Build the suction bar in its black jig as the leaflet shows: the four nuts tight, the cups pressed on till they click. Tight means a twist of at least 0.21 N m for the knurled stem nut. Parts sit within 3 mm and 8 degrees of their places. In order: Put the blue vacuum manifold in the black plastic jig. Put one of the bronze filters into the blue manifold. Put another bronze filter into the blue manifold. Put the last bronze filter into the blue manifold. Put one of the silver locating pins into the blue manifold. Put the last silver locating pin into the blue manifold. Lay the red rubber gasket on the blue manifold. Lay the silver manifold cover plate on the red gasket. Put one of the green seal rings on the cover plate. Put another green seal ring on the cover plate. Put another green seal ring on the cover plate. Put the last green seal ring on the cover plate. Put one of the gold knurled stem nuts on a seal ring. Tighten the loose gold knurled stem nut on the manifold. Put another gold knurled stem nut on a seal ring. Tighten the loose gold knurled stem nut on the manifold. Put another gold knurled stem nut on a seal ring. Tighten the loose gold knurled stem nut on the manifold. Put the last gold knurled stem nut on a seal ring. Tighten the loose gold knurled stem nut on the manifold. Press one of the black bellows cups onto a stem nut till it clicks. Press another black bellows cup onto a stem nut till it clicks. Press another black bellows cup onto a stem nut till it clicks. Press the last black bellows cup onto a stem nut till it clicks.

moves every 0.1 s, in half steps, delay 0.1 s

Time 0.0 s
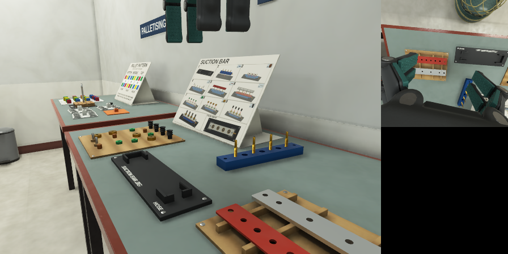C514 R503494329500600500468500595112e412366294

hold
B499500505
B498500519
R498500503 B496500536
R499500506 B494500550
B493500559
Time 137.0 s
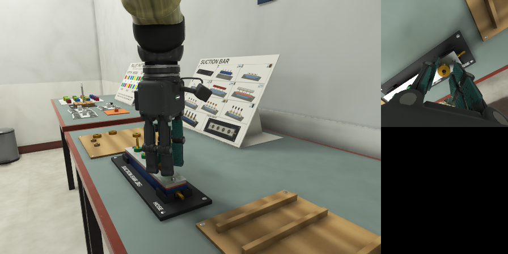C514 R488545362500600499486499401034e477431257

R499498502502398501500
R500500500500398500500e506522490
R499500502500398500500
R500500500500404500465e505518491
R500498500500434500500
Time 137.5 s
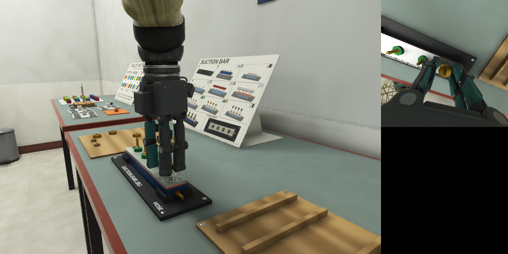C514 R488545362499600499568500427034e478436255

R497500501500470500500
R497500501500490500500
hold
hold
R497500501500544500500
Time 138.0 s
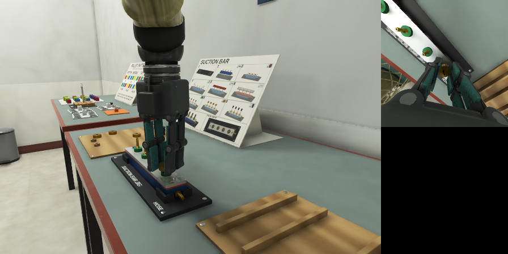C514 R488544362500600499588500452024e478437254

R497500501500588500500e497488505
R497500501500602500500
R497500501500604500500e495484509
R497500501498604499500e489456526
R497500501498604499500e476412553
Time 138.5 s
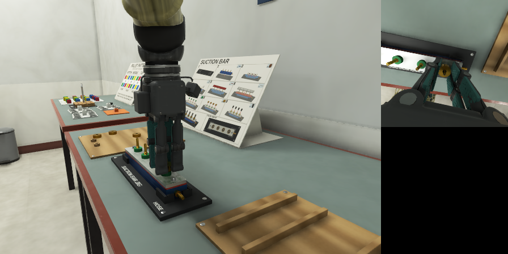C514 R488545362500600500534500406024e477434255

R497500501498604499500e474416556
R497500501498604499500
R498500499499604502500
R498500499499604502500e485462533
R498500499498604499500e484462535
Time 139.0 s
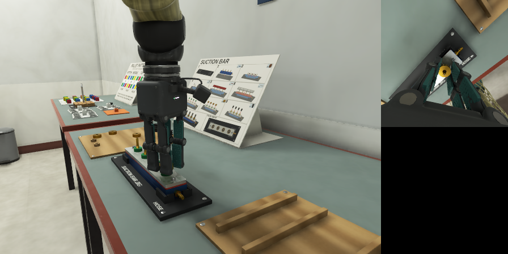C514 R488545362499600500440500420024e472417266

R498500499497606501500
R498500499497606501500e478458545
R497500501496608500500
R497500501497608501500e474454556
R497500501498608499500e472456555
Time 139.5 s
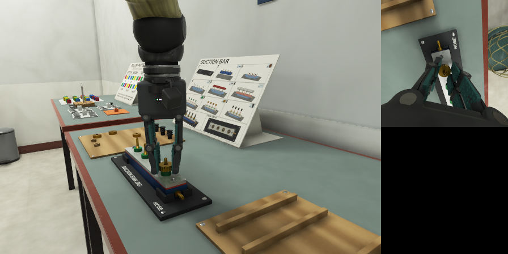C514 R488545362499600500400499509024e466405277

R498500499498608499500
R498500499497608501500
R497500501497608501500e463456574
R497500501498606499500
R498500499498606499500
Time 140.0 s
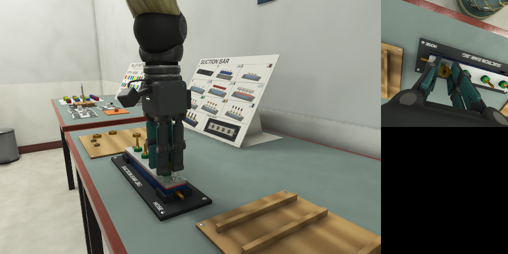C514 R488545362499600500458500591024e457393294

R497500501497608501500e459470578
R497500501497608501500
R498500499497608501500e459478578
R497500501496606500500
R497500501496606500500e460488576
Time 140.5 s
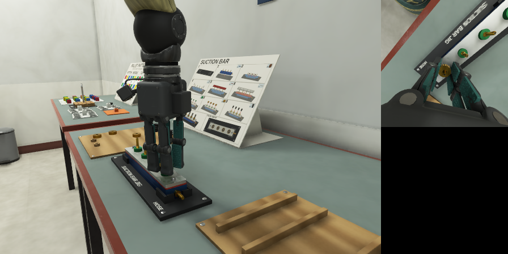C514 R488545362499600501557500582024e446385314

R497500501497608501500
R498500499497608501500
R498500499497584501510
R497500501498544499500
R498500499500490500500
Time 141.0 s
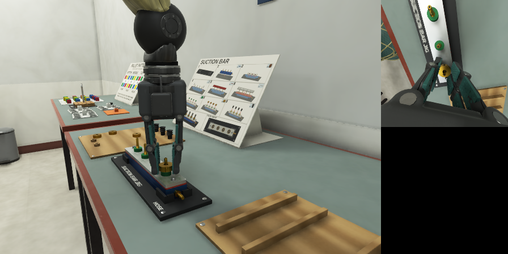C514 R488545362499600500600501496029e435383334

R500498500500434500500e525502457
R502500501500400500500
R500500500500392500500
R499500502499392502500e539512430
R500498500499392502500
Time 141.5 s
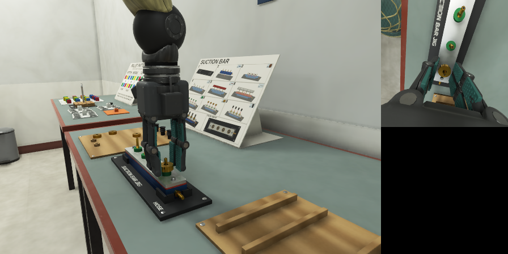C514 R487545362500600500576501564034e444384318

R501500498502392501500
R500500500502394501500e543524423
R497500501500394500500
R499500502500392500500e542534425
R499500502502392501500
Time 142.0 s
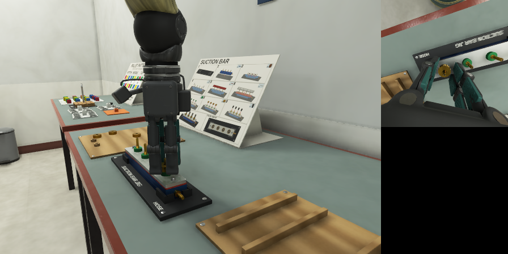C514 R487545362500600499482501598034e455391298

R500498500502394501500
R500498500500394500500e536544431
R499500502500392500500
R500502500502392501500
R500500500502394501500e529548443
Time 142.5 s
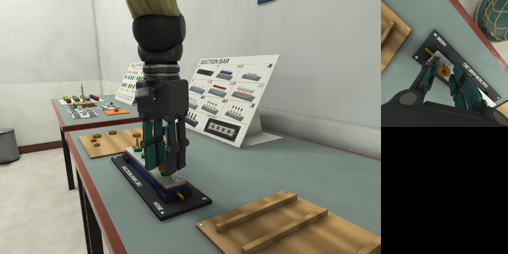C514 R488545362500600499410500544034e464401282

R497500501500394500500
R497500501500392500500e524546456
R499500502500392500500
R500500500502396501500e519542465
R499498502502398501500
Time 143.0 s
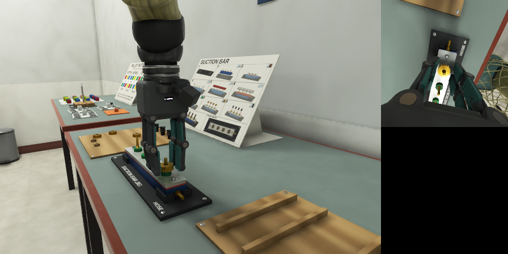C514 R488545362500600499423500437034e471416267

R500500500500398500500e515538471
R500500500500396500500
R500500500502396501500
R499498502502398501500e509530480
R497500501500398500500
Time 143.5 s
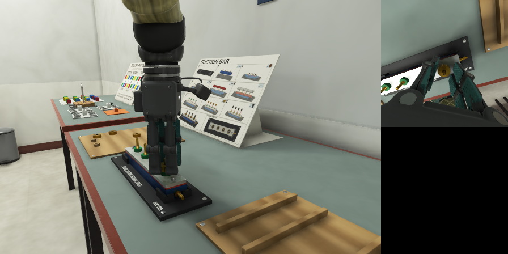C514 R488545362500600500501500400034e474423262

R499500502500398500500e510530483
R499500502500396500500e513540475
R498500499502404501466e515556471
R498500499500438500500
R500500500500474500500e504516493
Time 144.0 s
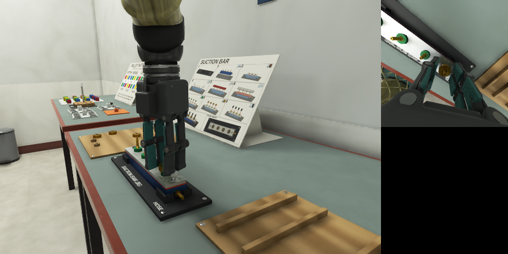C514 R487544362499600500583500444034e477434255

R499500502500492500500
hold
hold
hold
hold
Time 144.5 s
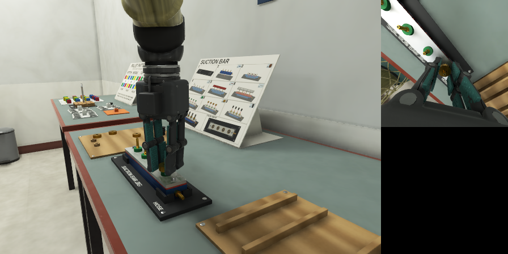C514 R488545362500600500589500455024e478436254

R497500501500544500500
R497500501500588500500e497484510
R497500501500602500500e488454528
R497500501500604500500e474412556
R499500502497602501500
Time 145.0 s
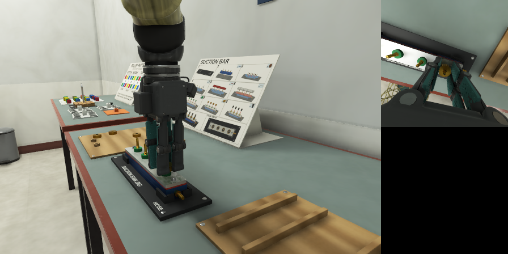C514 R488545362499600500546500411024e476430257

R499500502497602501500
R498498499498604499500
R498498499498604499500e483460532
R498498499498604499500
R498498499498606499500e481458540
